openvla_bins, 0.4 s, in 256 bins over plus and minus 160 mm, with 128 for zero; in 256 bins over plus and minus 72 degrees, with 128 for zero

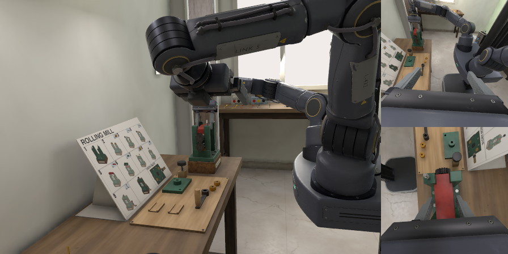R 62 -2 1384, -6 98 -18, -96 -1 29, 54. L 60 -60 658, 41 29 87, 90 2 -43, 110. Base. Camera 459, -5 -98 -19

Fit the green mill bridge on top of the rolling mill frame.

124 94 129 129 132 128 106 128 128 128 128 128 128 255 128 128 128
